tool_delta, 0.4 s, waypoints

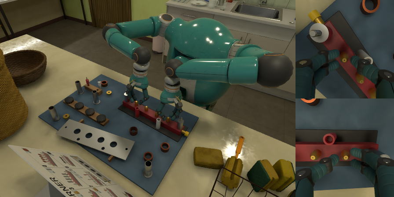R -37 603 649, -10 99 -5, -86 -6 51, 19, tips 0 -19 145, 12 18 147, -12 18 146. L 106 606 549, -1 99 -11, -96 -4 -28, 19, tips 0 19 145, 12 -17 146, -12 -18 147. Base. Camera 683, 2 67 74, 100 -2 0

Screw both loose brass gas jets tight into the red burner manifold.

R498501503500500408501t500500500i500500500m500500500 L500499507500500422501t500499500i500501500m500501500 B500500500
